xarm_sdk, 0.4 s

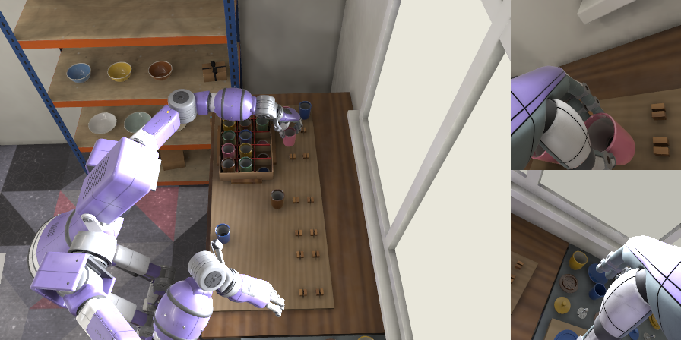R 555 -174 357, 0 0 -100, 100 0 0, 96, tips 15 -12 123, 21 106 124, 4 106 125, -13 107 122. L 569 582 114, 0 1 -100, -77 -64 0, 43, tips 15 -17 124, 24 -75 125, 6 -75 125, -10 -40 60. Base. Camera 632 -547 1506, -10 55 -83, 99 15 -2
right.set_servo_cartesian([555.4, -173.8, 357.2, -180.0, -0.1, 90.0])
right.set_gripper_position(850)
right.move_thumb(14.9, -12.0, 123.1)
right.move_index(21.1, 105.6, 124.2)
right.move_middle(3.9, 106.3, 125.3)
right.move_ring(-12.6, 106.7, 121.6)
left.set_servo_cartesian([569.2, 582.3, 113.6, -179.9, 0.3, -50.4])
left.set_gripper_position(380)
left.move_thumb(15.3, -16.8, 124.4)
left.move_index(24.5, -74.8, 125.3)
left.move_middle(5.7, -74.7, 125.3)
left.move_ring(-9.8, -40.5, 59.7)
base.move(0.0, 0.0, 0.0)

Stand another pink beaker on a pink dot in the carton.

right.set_servo_cartesian([555.1, -174.1, 357.3, -180.0, -0.1, 90.0])
left.set_servo_cartesian([504.4, 581.8, 163.2, -180.2, 0.1, -51.4])
left.set_gripper_position(258)
left.move_thumb(15.2, -30.3, 122.2)
left.move_index(22.8, -68.0, 124.3)
left.move_middle(6.7, -66.7, 123.3)
left.move_ring(-9.8, -41.5, 56.7)
base.move(0.0, -0.1, 0.0)
